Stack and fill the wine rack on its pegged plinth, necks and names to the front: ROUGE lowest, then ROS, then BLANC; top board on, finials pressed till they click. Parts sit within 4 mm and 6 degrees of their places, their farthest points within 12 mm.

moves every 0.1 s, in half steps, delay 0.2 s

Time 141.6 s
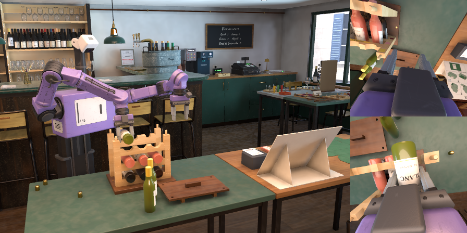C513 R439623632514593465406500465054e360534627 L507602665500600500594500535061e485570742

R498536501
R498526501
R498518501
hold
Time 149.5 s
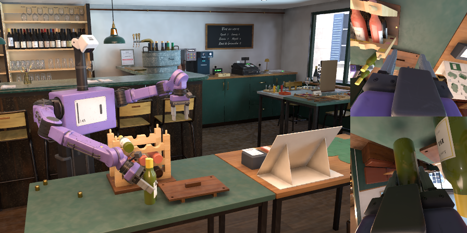C513 R476650566578562487516500599053e358591600 L507602665500600500594500535061e485570742

hold
hold
hold
hold
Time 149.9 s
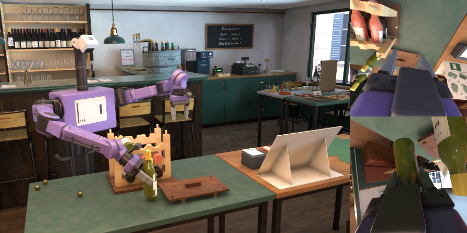C513 R476645566578562488516500599053e357588600 L507602664500600500594500535061e485570742

R497484499493496504500
R497470499485492506500
R497444499469484514500
R496420500454476519500
R495400507440468529500e509406513
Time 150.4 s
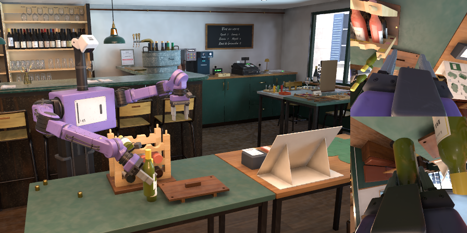C513 R476643566577563487513504599053e357585600 L507602664500600500594500535061e485570742

R490394516432462533500
R487404540427458538500
R480424562427454542500
R474446590428452544500
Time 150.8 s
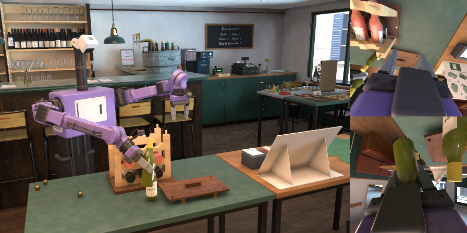C513 R475629566571568479495533594053e357572602 L507602664500600500594500535061e485570742

R469464610430452547500
R465476624432450551500
R463484629435450552500
R462486630438448555500
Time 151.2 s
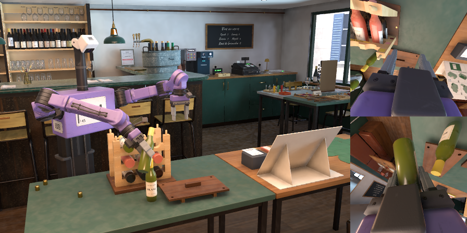C513 R472621579561573469465560572053e358556608 L507602664500600500594500535061e484570742

R462486630440448558500
R462486630443446559500
R462486632446446562500
R461486633449446562500
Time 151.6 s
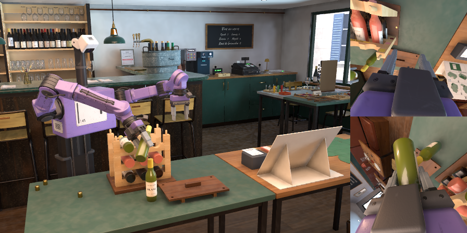C513 R467619598550577460433564537053e362544619 L507602664500600500594500535061e484570742

R461486633451446566500e538448604
R461486633454446569500e539456606
R462486632459446569500e539466606
R466490621463450564500
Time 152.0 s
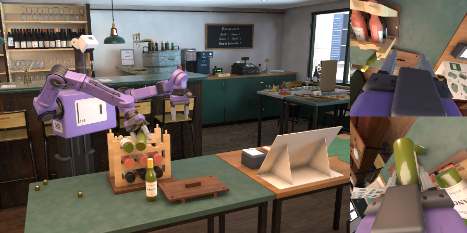C513 R461617617538579451410544501053e367535633 L507602664500600500594500535061e484570742

R470496608471456558500
R476502580480468544500
R484506556489478531500
R491506530493488517500
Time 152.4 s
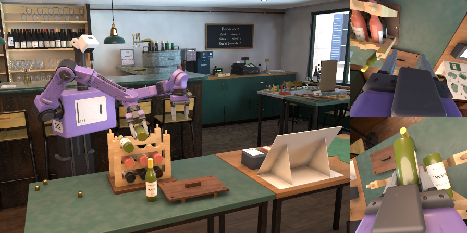C513 R457615634526579444405511472053e371532645 L507602665500600500594500535061e485570742

hold
hold
hold
hold
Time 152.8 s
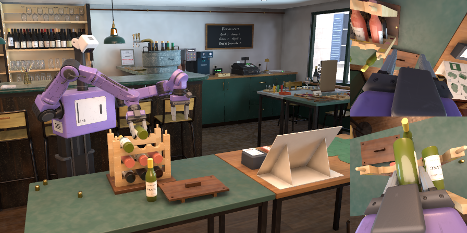C513 R455616639522579442406500465053e373533648 L507602664500600500594500535061e485570742

hold
R498506501
R498516501
R498532501
R499544503
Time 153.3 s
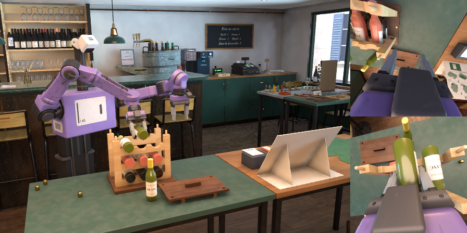C513 R455617639522579442406500465053e373533648 L507602665500600500594500535061e485570742

R499552503499500498500
R499554503
R498546501499498498500
R498538501
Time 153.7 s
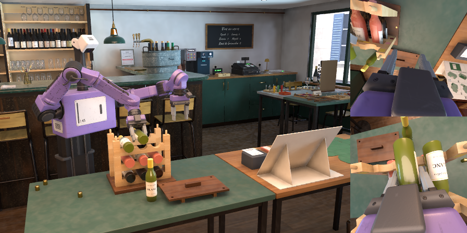C513 R455624639522579442406500465053e376536648 L507602665500600500594500535061e485570742

R498526501e511516486
R498518501e509516482
hold
hold
